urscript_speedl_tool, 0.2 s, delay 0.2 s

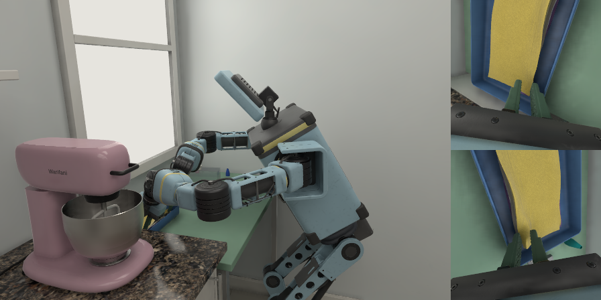R -263 560 1294, -40 91 14, -85 -42 31, 17. L -327 559 1118, -39 91 15, 85 42 -32, 18. Base. Camera 609, -1 24 97, 100 3 0

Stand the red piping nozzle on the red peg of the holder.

speedl(in_tool([0.003, 0.005, -0.061, 0.00, 0.00, 0.00]), a=5) # right
rq_move(215) # right
speedl(in_tool([-0.001, -0.004, -0.062, 0.00, 0.00, 0.00]), a=5) # left
rq_move(214) # left
set_base([0.000, 0.000, 0.00])
